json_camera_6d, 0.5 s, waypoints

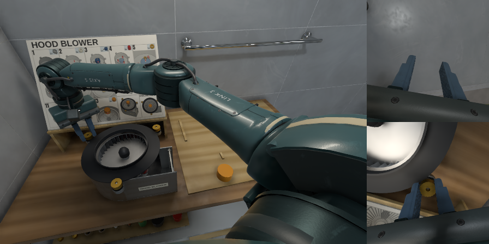R -313 41 540, 0 77 63, -70 45 -56, 23. L -179 999 239, 34 86 37, 2 39 -92, 41. Base. Head -40 40. Camera 1315, 0 -77 -64
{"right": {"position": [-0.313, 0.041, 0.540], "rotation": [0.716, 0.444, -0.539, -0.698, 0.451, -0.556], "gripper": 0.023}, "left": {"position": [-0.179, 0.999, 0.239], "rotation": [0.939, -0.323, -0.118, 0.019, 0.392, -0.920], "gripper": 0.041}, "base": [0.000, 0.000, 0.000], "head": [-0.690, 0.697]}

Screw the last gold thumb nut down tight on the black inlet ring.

{"right": {"position": [-0.314, 0.041, 0.541], "rotation": [-0.263, 0.610, -0.747, -0.965, -0.169, 0.202], "gripper": 0.014}, "left": {"position": [-0.179, 0.999, 0.239], "rotation": [0.939, -0.323, -0.118, 0.019, 0.392, -0.920], "gripper": 0.041}, "base": [0.000, 0.000, 0.000], "head": [-0.689, 0.696]}
